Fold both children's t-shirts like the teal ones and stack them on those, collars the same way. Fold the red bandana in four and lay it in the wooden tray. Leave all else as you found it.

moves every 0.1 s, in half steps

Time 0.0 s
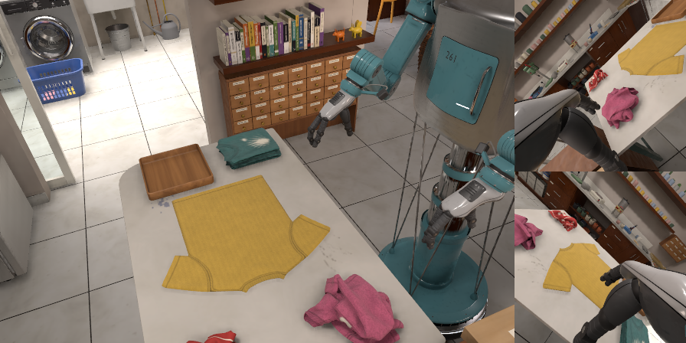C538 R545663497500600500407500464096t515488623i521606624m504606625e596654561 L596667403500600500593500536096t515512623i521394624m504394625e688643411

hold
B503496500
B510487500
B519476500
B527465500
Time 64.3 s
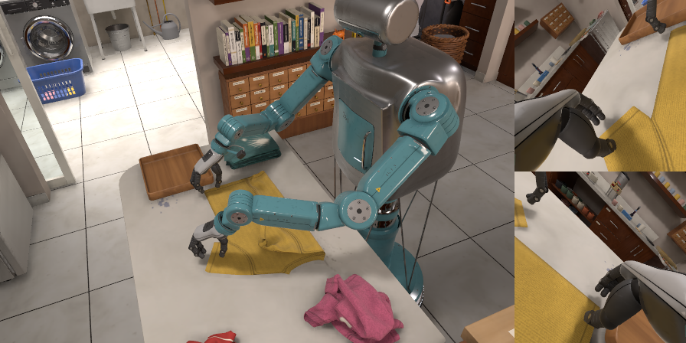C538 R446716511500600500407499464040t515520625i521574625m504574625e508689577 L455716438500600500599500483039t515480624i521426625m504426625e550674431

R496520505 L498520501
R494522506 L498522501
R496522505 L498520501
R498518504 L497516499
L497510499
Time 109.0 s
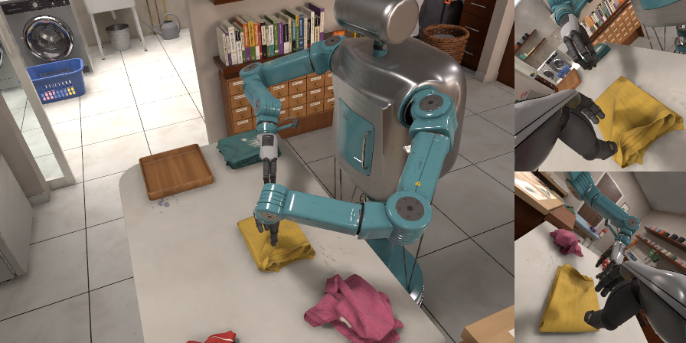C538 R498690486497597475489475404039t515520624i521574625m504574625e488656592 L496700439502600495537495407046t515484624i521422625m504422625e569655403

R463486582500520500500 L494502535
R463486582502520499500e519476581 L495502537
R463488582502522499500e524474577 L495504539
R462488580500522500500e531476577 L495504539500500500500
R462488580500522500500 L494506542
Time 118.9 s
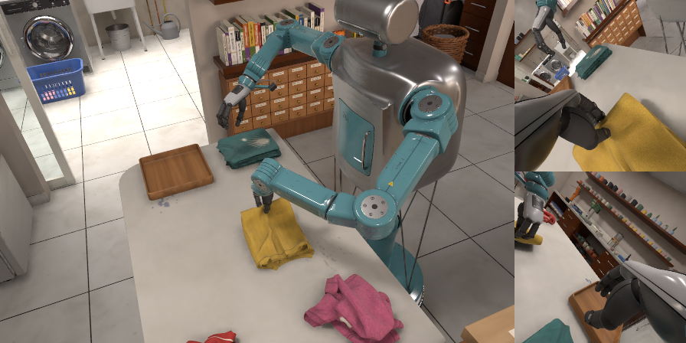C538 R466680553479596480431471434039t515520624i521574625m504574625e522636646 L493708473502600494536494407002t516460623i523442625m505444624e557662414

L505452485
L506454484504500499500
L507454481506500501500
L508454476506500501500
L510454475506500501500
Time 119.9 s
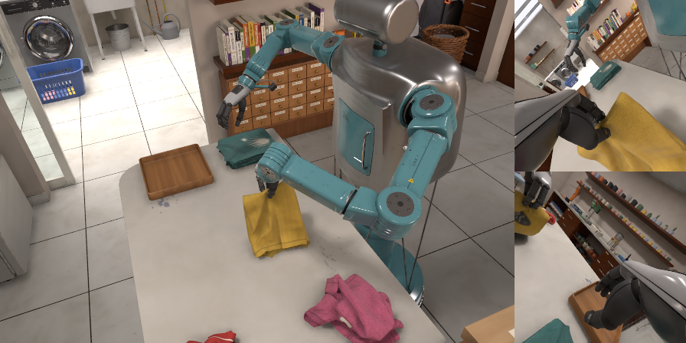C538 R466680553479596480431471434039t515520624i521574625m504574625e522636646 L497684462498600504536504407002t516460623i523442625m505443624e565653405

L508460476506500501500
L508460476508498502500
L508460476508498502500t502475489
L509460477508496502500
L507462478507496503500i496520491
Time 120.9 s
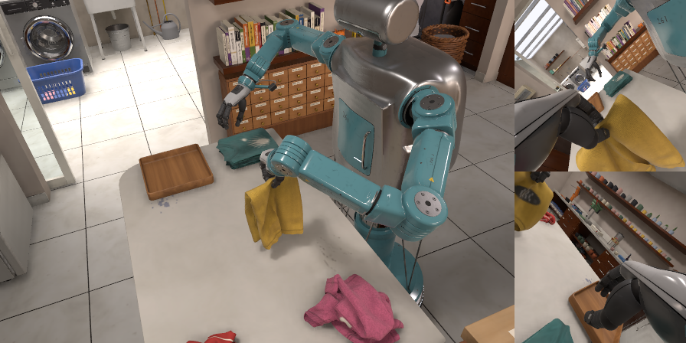C538 R466680553479596480431471434039t515520624i521574625m504574625e522636646 L501666452493598516541518410002t514460623i518442626m505444624e574648399

L502486492504498502500
L503492493503498501500i502522491
Lt504474488
hold
hold
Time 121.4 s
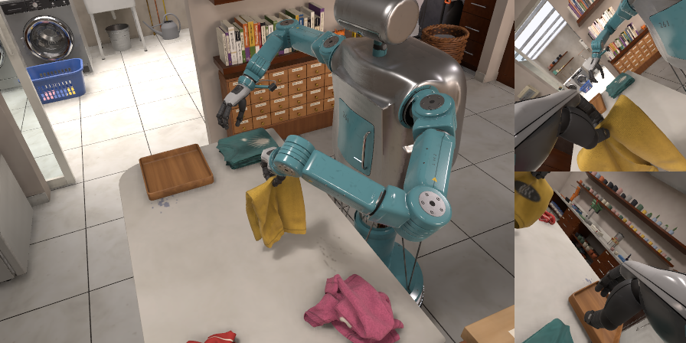C538 R466680553479596480431471434039t515520624i521574625m504574625e522636646 L502664451492598518542520411002t514460623i518442626m505444625e575648398

Lm500508496
hold
L498500501
hold
hold
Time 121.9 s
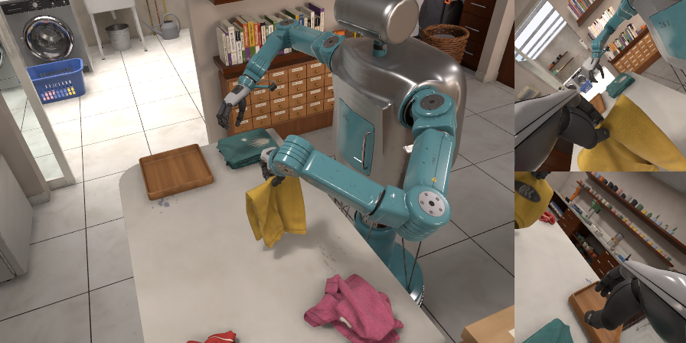C538 R466680553479596480431471434039t515520624i521574625m504574625e522636646 L501664451492598518542520411002t514460623i518442626m504444624e575648399

hold
hold
hold
hold
hold
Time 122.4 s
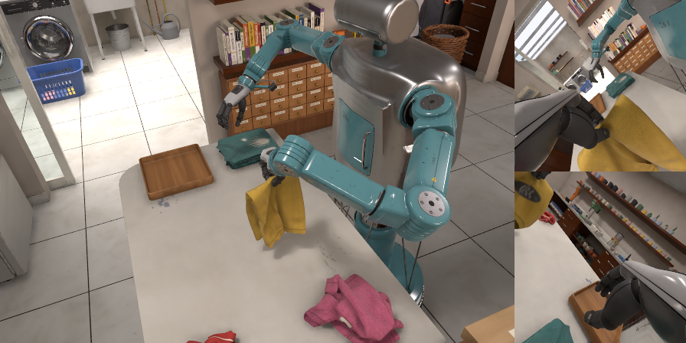C538 R466680553479596480431471434039t515520624i521574625m504574625e522636646 L501664451492598518542520411002t514460623i518442626m504444624e575648399

hold
hold
hold
hold
hold
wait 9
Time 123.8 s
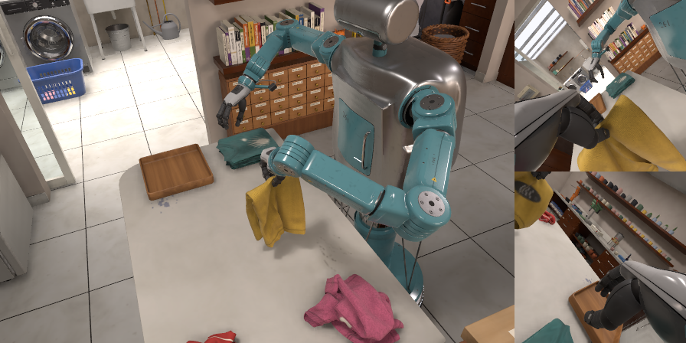C538 R466680553479596480431471434039t515520624i521574625m504574625e522636646 L501664451492598518542520411002t514460623i518442626m504444624e575648399

L497498499501496502500
L494496499501494502500
L492494498501490502500
L490492499503488501500
L490490499503486501500
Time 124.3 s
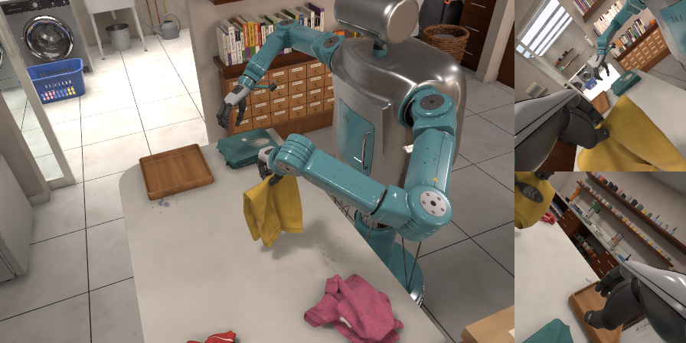C538 R466680553479596480431471434039t515520624i521574625m504574625e522636646 L499663451490598519548522415002t514460623i518442626m504444624e575648398

L488488500504482502500t505474488
L486488500502478503500
L483486499504478502500
L479486501505476504500e508488495
L477484501506472506500
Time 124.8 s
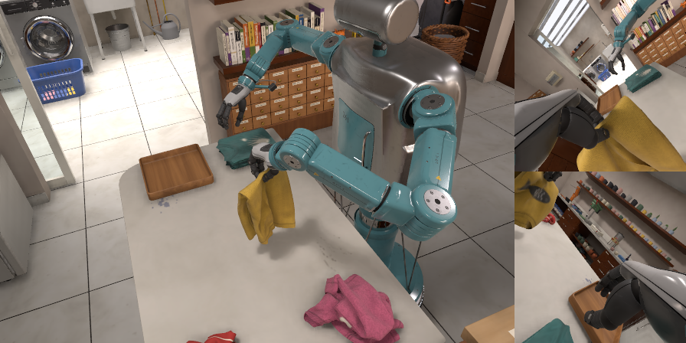C538 R466680553479596480431471434039t515520624i521574625m504574625e522636646 L495659451483597519564526427002t513460623i518442626m504444625e577646397

L478484503504472507500
L478486503503472505500
L476488504503470505500
L474490505504470507500
L474492505504472507500
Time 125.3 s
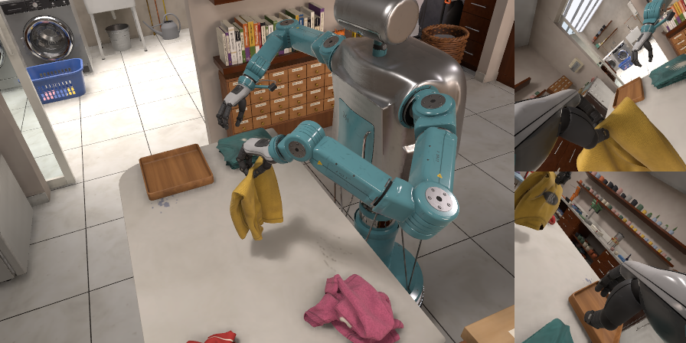C538 R466680553479596480431471434039t515520624i521574625m504574625e522636646 L488656451474595517579531447002t513460623i518442626m504444625e577644397

L476494504503472505500
L476496506503472505500
L477498508503472505500
L474500508502472506500
L474500508503472508500
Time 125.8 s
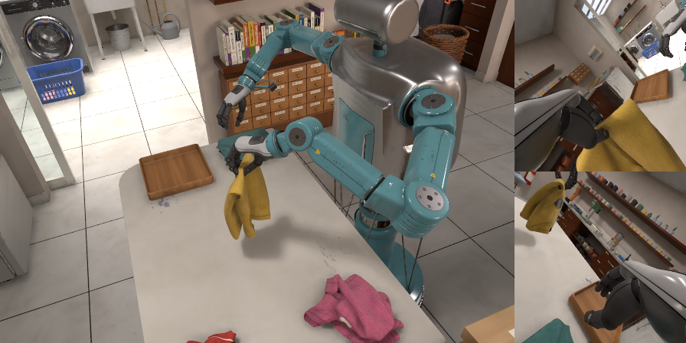C538 R466680553479596480431471434039t515520624i521574625m504574625e522636645 L481655453466593512588536469002t512460623i518442626m504444625e574645398

L472500509503474508500
L473500510502474506500
L474500512502472506500
L473500513500472507500
L472500511500474507500
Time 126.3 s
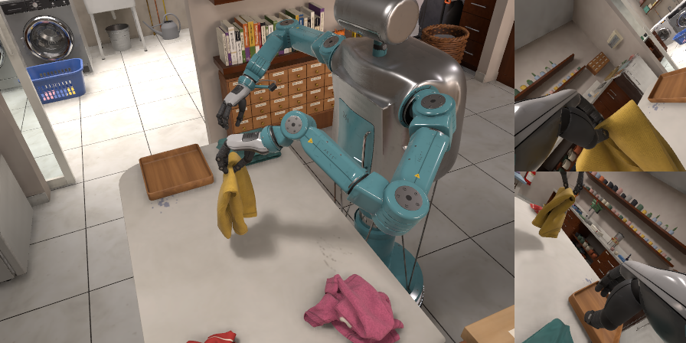C538 R466680553479596480431471434039t515520624i521574625m504574625e522636645 L473655455458591504590542492002t512460623i518442626m504444625e566648403

L470500512500474507500
L471502514500474507500e459504529
L470500517500474507500
L472498516500474507500
L472498516500476507500
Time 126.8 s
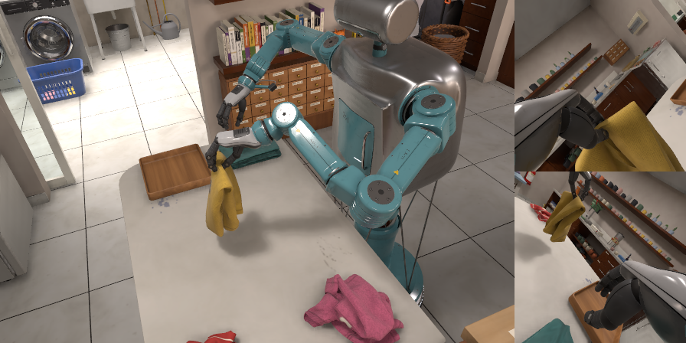C538 R466680553479596480431471433039t515520624i521574625m504574625e522636645 L465655458453588493587547513002t511460623i518443626m504444625e555649411

L474500515499478506500
L475500514499480506500
L477500513498482504500
L480502513498484504500
L483500511498486504500
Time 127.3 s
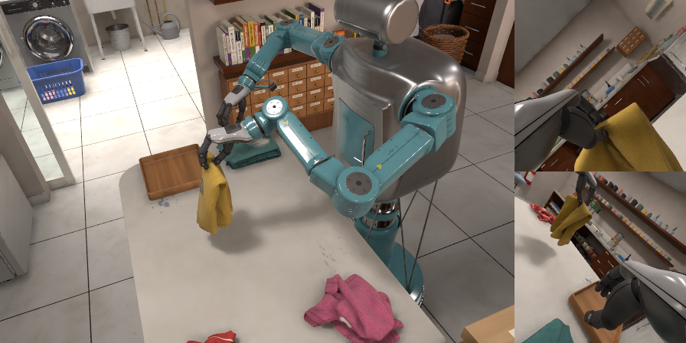C538 R466680553479596480431471434039t515520624i521574625m504574625e522636645 L459655461451586485582551526001t511460623i518443626m504444625e546650419

L487500509498490504500
L490500507499492503500
L493500504499494503500
L497500502
L498500501
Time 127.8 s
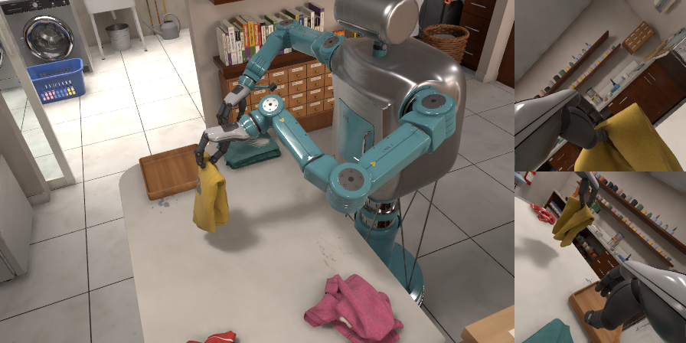C538 R466680553479596480431471433039t515520624i521574625m504574625e522636646 L457655462451585481579553530001t511460623i518443626m504444625e543650423

hold
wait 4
B498497500
B495490500
B491481500
B486472500
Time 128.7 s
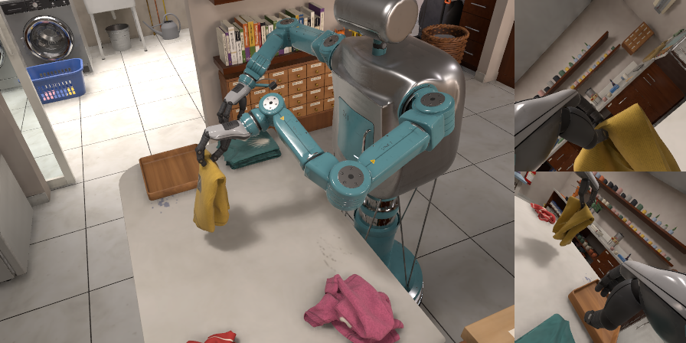C538 R467680557479596480431471433039t515520624i521574625m504574625e523636650 L457655467451585481579553530001t511460623i518443626m504444625e544650428

B482464500
B479458500
B477453500
B474448500
B472443500
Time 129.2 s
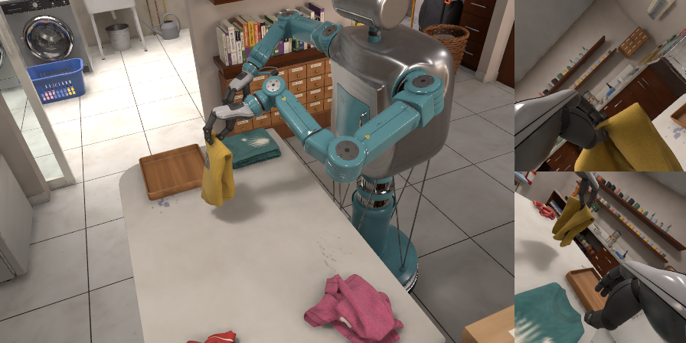C538 R469681584479596480431471433039t515520624i521574625m504574625e525636677 L460655493451585481579553530001t511460623i518443626m504444625e546650455

B471441500
B470440500
B470440500
B471441500
B472443500
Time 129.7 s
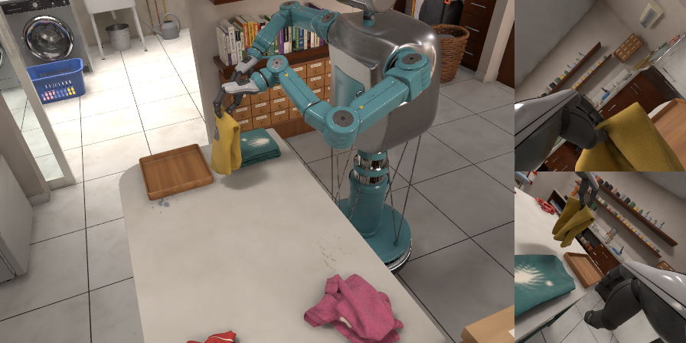C538 R473680621479596480431471434039t515520624i521574625m504574625e528636713 L463655531450585481579553530001t511460623i518443626m504444625e549650491

B474446500
B476451500
B478457500
B482464500
B486471500
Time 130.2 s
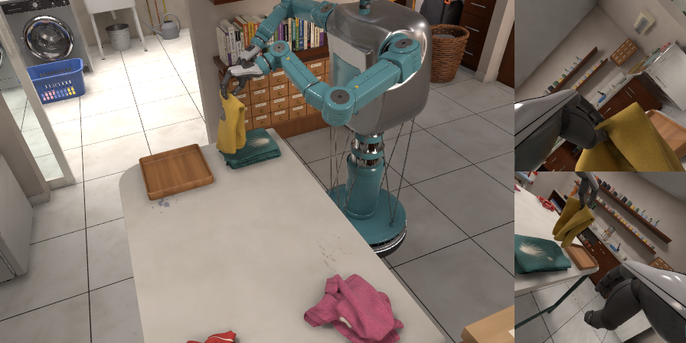C538 R475680650479596479431471434039t515520624i521574625m504574625e531636742 L466655560450585481579553530001t511460623i518443626m504444625e552650520

B490479500
B493487500
hold
hold
hold
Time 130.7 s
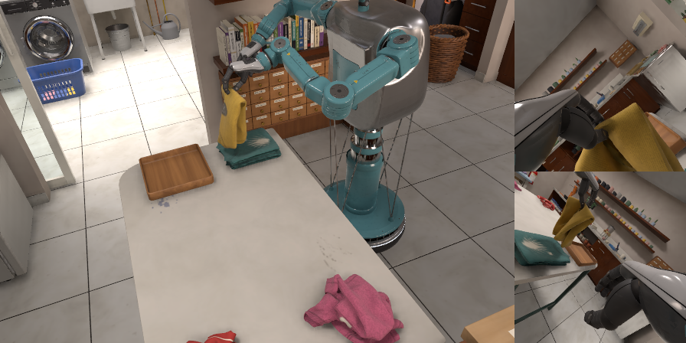C538 R476680656479596480431471434039t515520624i521574625m504574625e532636749 L467655566451585481579553530001t511460623i518443626m504444625e553650527

hold
hold
hold
hold
hold
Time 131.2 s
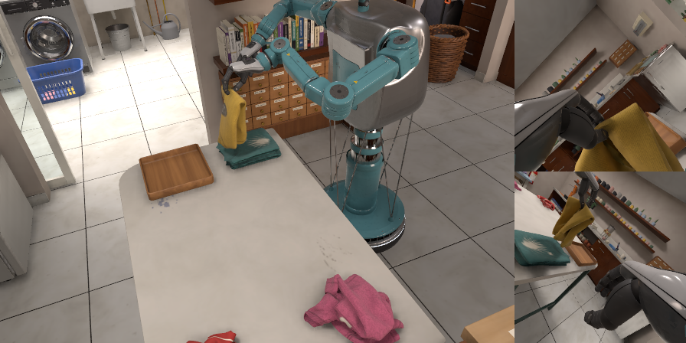C538 R476680656479596480431471434039t515520624i521574625m504574625e532636749 L467655566451585481579553530001t511460623i518443626m504444625e553650527

hold
hold
hold
hold
hold
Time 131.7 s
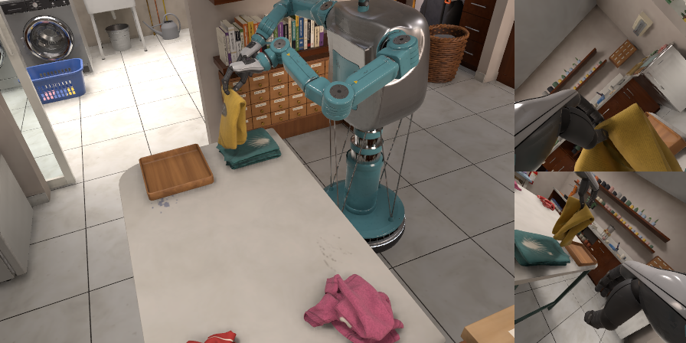C538 R476680656479596480431471434039t515520624i521574625m504574625e532636749 L467655566451585481579553530001t511460623i518443626m504444625e553650527

hold
hold
hold
hold
hold
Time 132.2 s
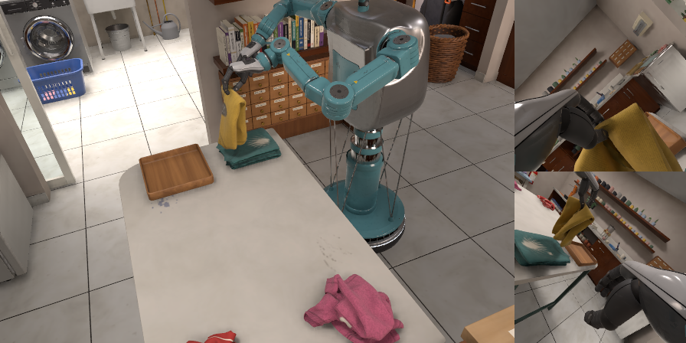C538 R476680656479596480431471434039t515520624i521574625m504574625e532636749 L467655566451585481579553530001t511460623i518443626m504444625e553650527

hold
hold
hold
hold
hold
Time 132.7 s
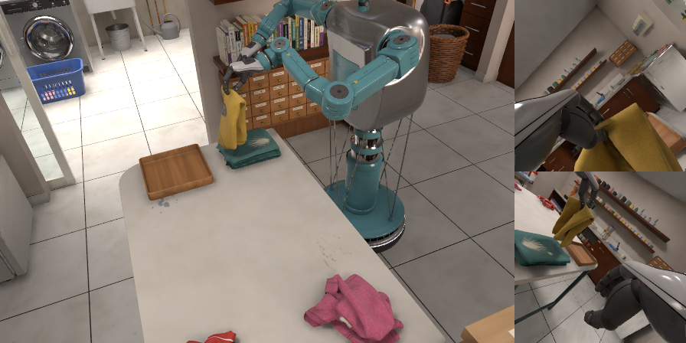C538 R476680656479596480431471434039t515520624i521574625m504574625e532636749 L467655566451585481579553530001t511460623i518443626m504444625e553650527

hold
hold
hold
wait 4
L499500496
L498500489
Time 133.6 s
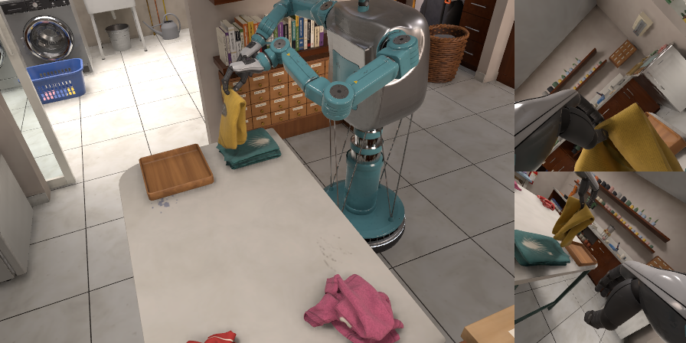C538 R476680656479596480431471434039t515520624i521574625m504574625e532636749 L467655566451585481579553530001t511460623i518443626m504444625e553650527

L497500485
L496500483
L496500479
L495500477
L495502474
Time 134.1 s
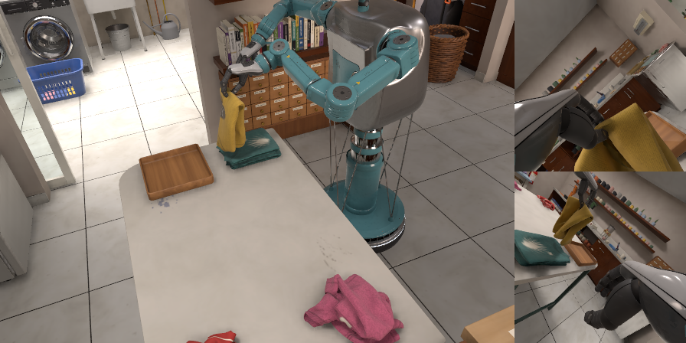C538 R476680656479596480431471434039t515520624i521574625m504574625e532636749 L466655561451585481579553530001t511460623i518443626m504444625e555650524

L495502470
L494502466
L494502466
L495502463
L495504460
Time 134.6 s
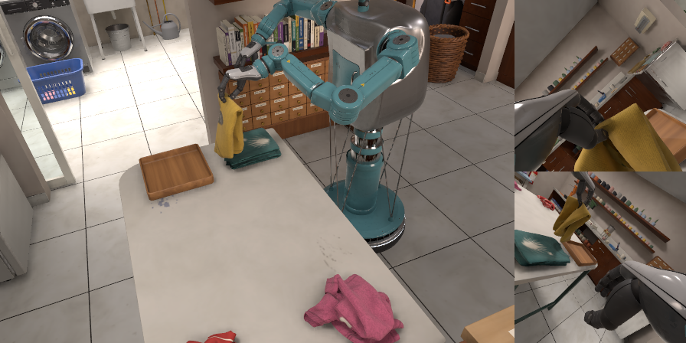C538 R476680656479596480431471434039t515520624i521574625m504574625e532636749 L464656552451585481579553530001t511460623i518443626m504444625e558651520

L495506456
L497506454e519494478
L497506452
L500506450
L501508447
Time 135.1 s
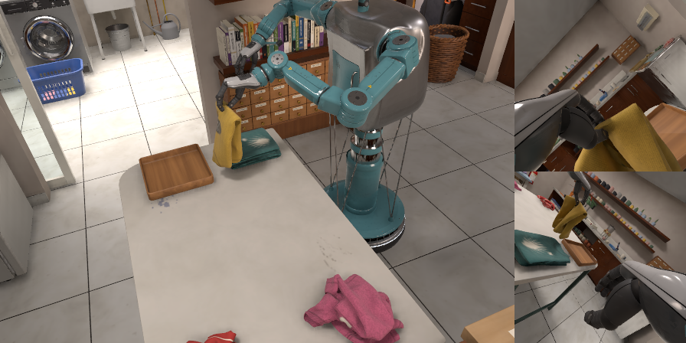C538 R476681656479596480431471434039t515520624i521574625m504574625e532636749 L464658540451585481579553530001t511460623i518443626m504444625e564651515

L503510443
L504514440
L506516439
L506516439
L506518439
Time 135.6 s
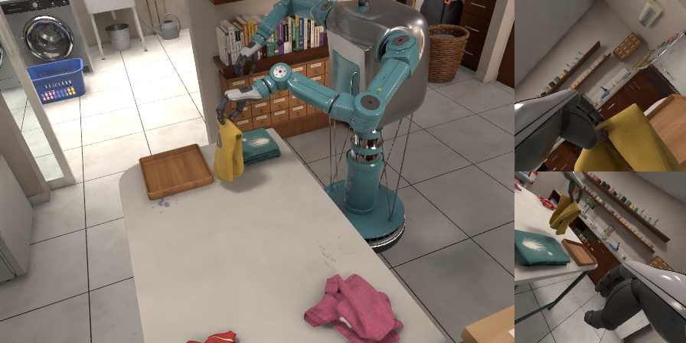C538 R476680656479596480431471434039t515520624i521574625m504574625e532636749 L465661525451585481579553530001t511460623i518443626m504444625e572652509

L508520442e528496481
L507522445
L509522451
L508524457
L506524465
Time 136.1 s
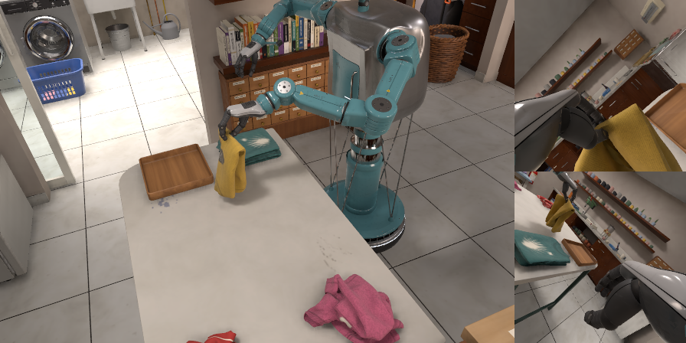C538 R476681656479596480431471434039t515520624i521574625m504574625e532636749 L467667511451585481579553530001t511460623i518443626m504444625e579652505

L508526476
L516532485
L526534492
L540536503
L548536507
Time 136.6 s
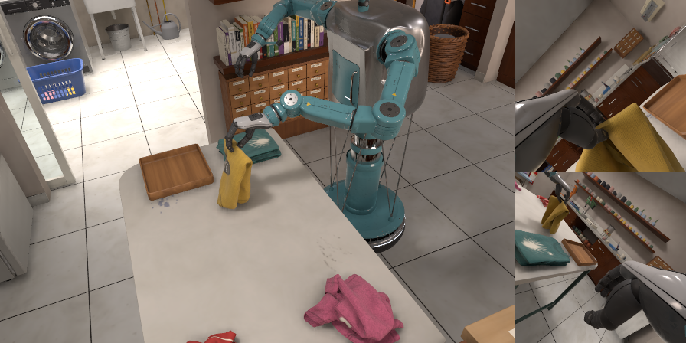C538 R476681656479596480431471433039t515520624i521574625m504574625e532636749 L473675507450585481579553530001t511460623i518443626m504444625e586656503

L548534512
L543528515
L543522518
L544520517498500501500
L546518515e541500490
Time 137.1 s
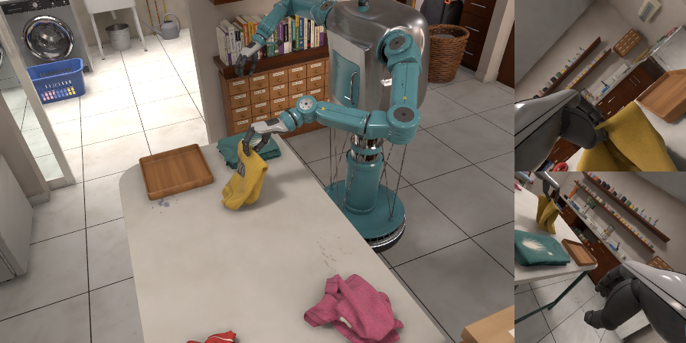C538 R476680656479596480431471434039t515520624i521574625m504574625e532636749 L485682511450584481579554530001t511460623i518443626m504444625e597659501

L546518515499500503500e538496492
L544518517501500504500
L544520517498500504500
L541522516498500504500
L539524515
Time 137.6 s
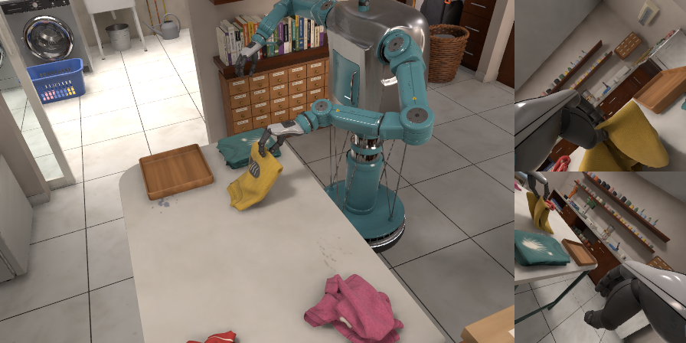C538 R476681656479596480431471434039t515520624i521574625m504574625e532636749 L496687516447582480577557529001t511460623i518443626m504444625e607659500

L538528514499500503500
L536532512498500504500
L534536511499500506500
L532536513
L529536512499500503500
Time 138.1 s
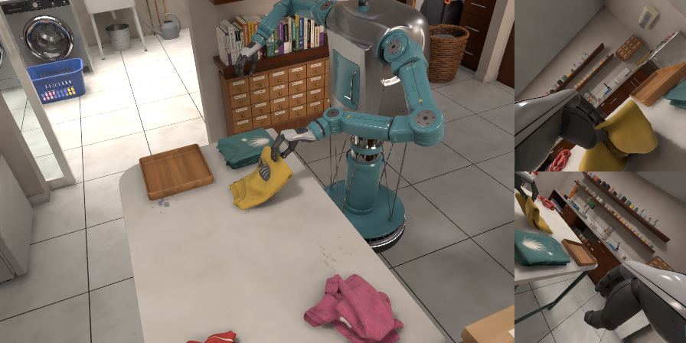C538 R476680656479596480431471433039t515520624i521574625m504574625e532636749 L505696519444580479575560529001t511460623i518443626m504444625e614661501

L528536510
L524536508
L520534506e508504502
L516532506
L515530505
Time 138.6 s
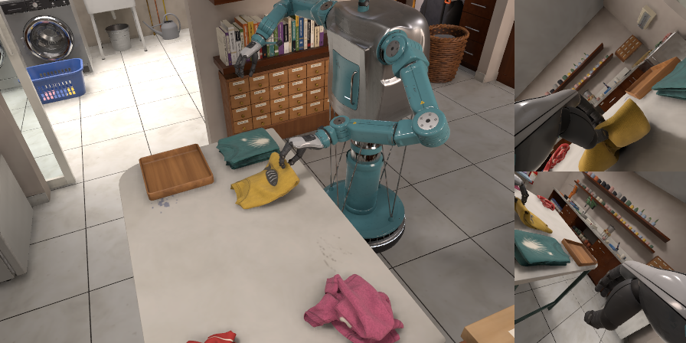C538 R476681656479596480431471433039t515520624i521574625m504574625e532636749 L511705521444580478574560528001t511460623i518443626m504444625e618663502

L513530506
L513528506
L510526505
L509524503
L507520503
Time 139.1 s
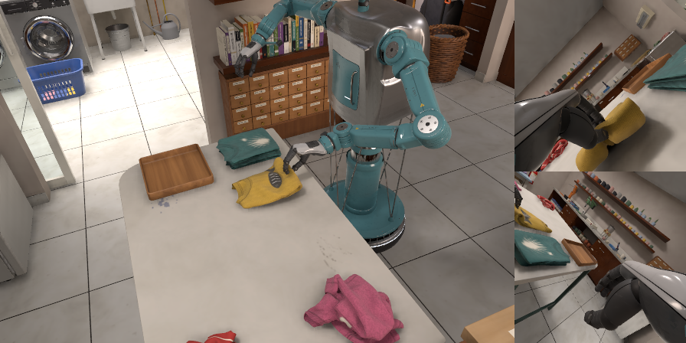C538 R476680656479596480431471434039t515520624i521574625m504574625e532636749 L514712523444580479574560528001t511460623i518443626m504444625e619666503

L506518501
L506516501
L504512502
hold
L500502500
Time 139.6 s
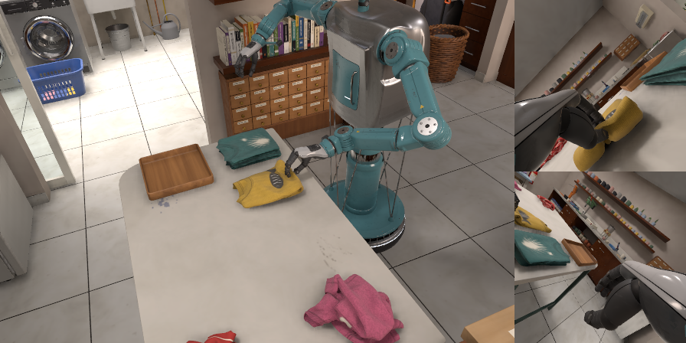C538 R476680656479596480431471434039t515520624i521574625m504574625e532636749 L515715523444580479575560528001t511460623i518443626m504444625e620668504

hold
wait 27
R501500490t500496500i500503500m500503500 L501500497
R501502480i500504500 L501502497
R504502469m500503500 L499504498501500497500
R505502461500502500500 L498506501502500496500
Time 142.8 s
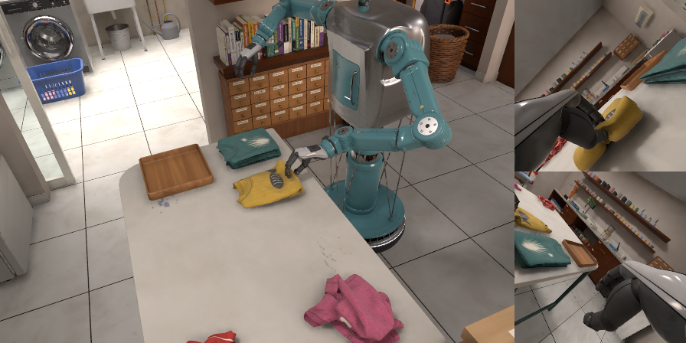C538 R476681653479596480431471434046t515516624i521577625m504577625e529638747 L515716523444580479575560528001t511460623i518443626m504444625e620667504

R507504452 L500506500502500496500
R507504445 L500508500501500494500t507474488
R507504438 L499508498501500494500t506485494i502511495m500501498
R508506432500502500500 L500508500503500493500t504507500i503493499m500488500
R511506429 L500506500503500493500t504523502i502481500m500484501
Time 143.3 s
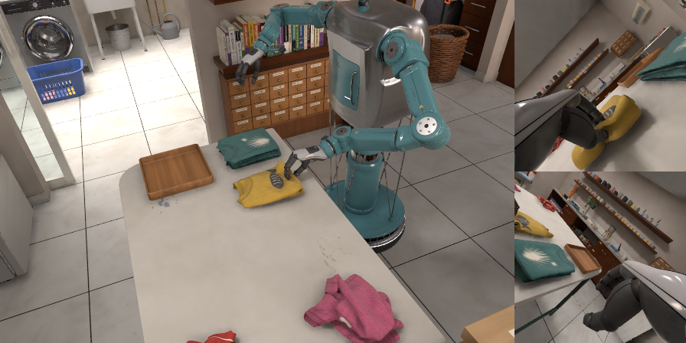C538 R478682638479596480430471434047t515516624i521578625m504578625e516647736 L515718523448583480578556529004t512460623i521441625m504441624e619667504

R512508430500502500500 L499502498503500493500t503526502i501480500m500484501
R511508433e456528436 L499500498503500493500t501520501i500484500m500488501
R511506436500502500500e460522435 L500500500503500493500t500508500i500494500
R511506440500502500500 L500500500503500493500t500501500i500499500m500497500
R509506444500502500500 L500498500503500493500i500501500
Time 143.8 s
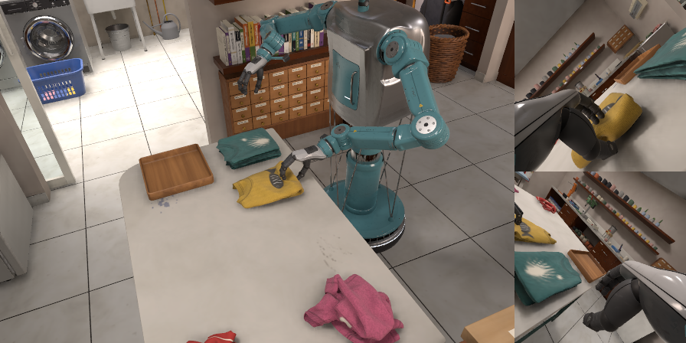C538 R482684621479596480429471436047t515516624i521578625m504578625e505654719 L516718523453587482581550531048t515485625i521421625m504423626e618666503

R510508446499502498500 L500498500503500493500
R508506447 L500498500501500494500
R509506448499502496500 L500498500501500494500
R510508450 L500498500503500493500
R510508450499502496500 L499498498503500493500
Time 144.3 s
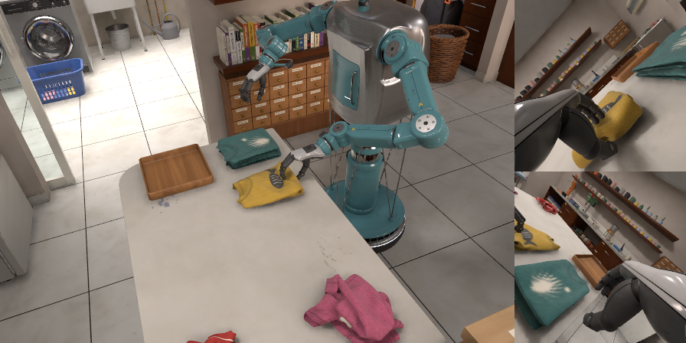C538 R484686607481596481427473437047t515516624i521578625m504578625e501659703 L516718523458589484584545532047t515484625i521422625m504422625e617665502

R512508449e488506446 L500498500503500493500
R512508449499502496500 L500496500501500494500
R515508450 L500496500501500494500
R518510447499502496500 L500496500503500493500
R519512445499502496500 L502492499503500493500
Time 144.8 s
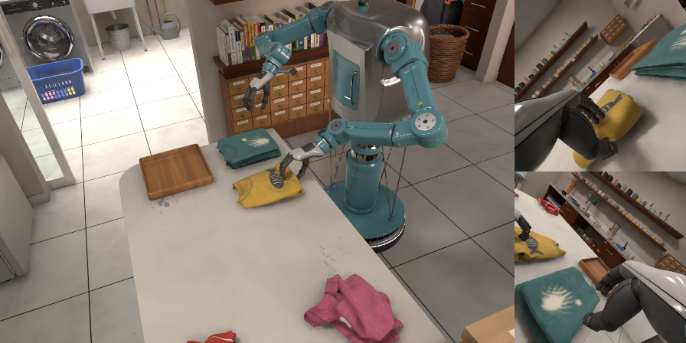C538 R488688593484597481425476438047t515516624i521578625m504578625e499661689 L516717523463592486586539533047t515484625i521422625m504422625e616663502

R519512442498502494500 L502488499503502493500
R521514441498502494500 L502486499503502493500
R523516440498502494500e506506439 L503484498503502493500
R522516438498502494500 L503482498503502493500
R522514438497502492500 L505482497503502493500
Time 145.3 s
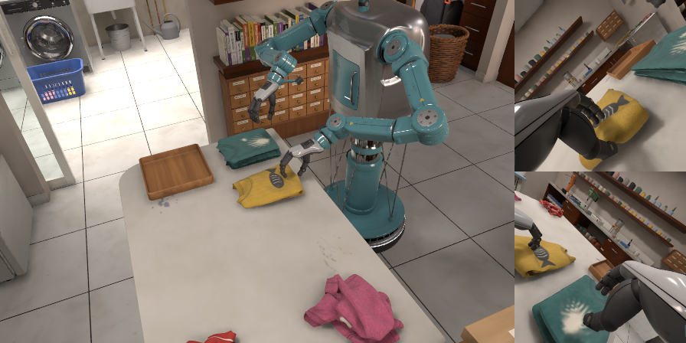C538 R494692578490597480423480440047t515516624i521578625m504578625e501664672 L517714522469594489589533532047t515484625i521422625m504422625e616660500

R523516440497502492500 L505480497503502493500
R521518444498502494500 L505482497501504494500
R519518445498502494500 L502484496500504493500
R519518449498502494500 L501490494502504492500
R517516453499502496500e517500456 L501492494503502493500
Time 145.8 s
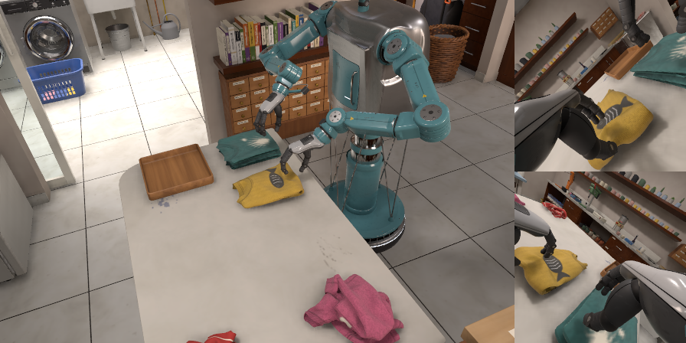C538 R500696563496598479420484442047t515516624i521578625m504578625e506667658 L518709521475596491591527530047t515484625i521422625m504422625e616656499

R515516457499502496500e516496459 L503496493504502495500
R514514460499502496500e516496463 L502498492504504495500
R515516461499502496500e515492464 L502500489503506493500
R514516462e510482465 L502500489503506493500
R514516462499502498500e506476465 L501500487506506494500
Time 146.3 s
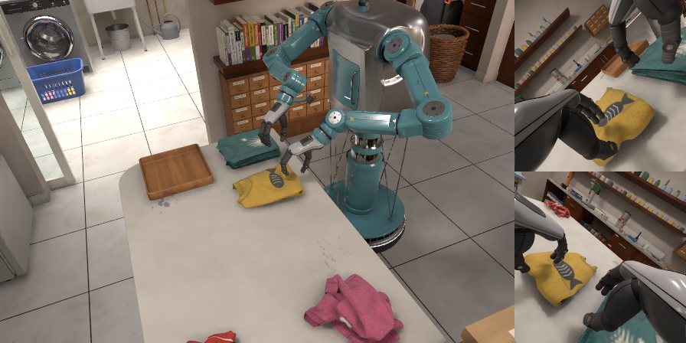C538 R504701552499598480419487443047t515516624i521578625m504578625e510664648 L519709519480598495594521528047t515484625i521422625m504422625e617653498

R513516465501502497500e509474466 L503500486508506495500
R511516466499502496500e510476467 L503502483508506495500
R513514468499502496500e513476468 L502500482508506497500
R512516471e516488470 L502502482509506496500
R512516471501502497500e522498471 L502502482509508496500
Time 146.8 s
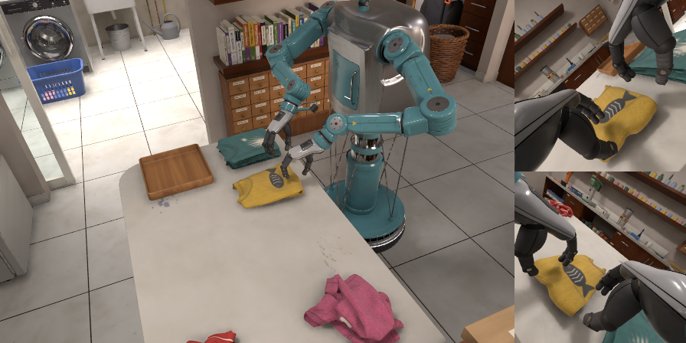C538 R507705543502598480417490445047t515516624i521578625m504578625e513659639 L520709515483599503596515524047t515484625i521422625m504422625e619649497

R510516475 L502502482509508496500
R509514477499502498500 L501502480509506496500
R507512481499502498500 L502502482509506496500
R508512483 L502502484508506497500
R506510487500502500500 L500502486507506496500
